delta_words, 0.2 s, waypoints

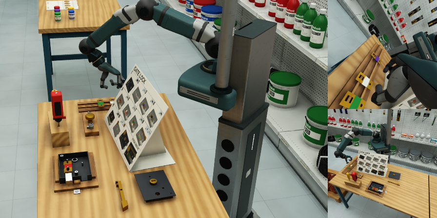R -213 993 1969, 2 96 -27, 100 0 8, 25, tips 17 19 107, 17 74 108, 6 43 74. Base. Camera 1080, 2 48 87, 100 -3 0

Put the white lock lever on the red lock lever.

R left 1 tipaway 0 open 1t500500500m500500500 B500500500
